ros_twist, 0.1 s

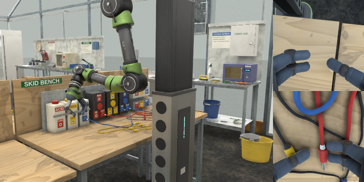R 291 -575 6, -7 -20 -98, 35 -92 16, 27, tips 0 -23 130, 12 21 131, -12 22 131. L 263 333 203, -26 0 -97, 0 100 0, 27, tips 0 23 130, 12 -22 131, -12 -21 131. Base. Camera -828 1140 546, 64 -75 -16, -76 -65 0

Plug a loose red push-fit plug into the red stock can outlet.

right_twist: {linear: {x: 0.003, y: -0.002, z: 0.001}, angular: {x: 0.00, y: 0.00, z: 0.00}}
right_gripper: {position: 0.027}
right_thumb: {thumb_x: 0.000, thumb_y: 0.000, thumb_z: 0.000}
right_index: {index_x: 0.000, index_y: 0.000, index_z: 0.000}
right_middle: {middle_x: 0.000, middle_y: 0.000, middle_z: 0.000}
left_twist: {linear: {x: 0.000, y: 0.000, z: 0.000}, angular: {x: 0.00, y: 0.00, z: 0.00}}
left_gripper: {position: 0.027}
left_thumb: {thumb_x: 0.000, thumb_y: 0.000, thumb_z: 0.000}
left_index: {index_x: 0.000, index_y: 0.000, index_z: 0.000}
left_middle: {middle_x: 0.000, middle_y: 0.000, middle_z: 0.000}
cmd_vel: {linear: {x: 0.000, y: 0.000}, angular: {z: 0.00}}
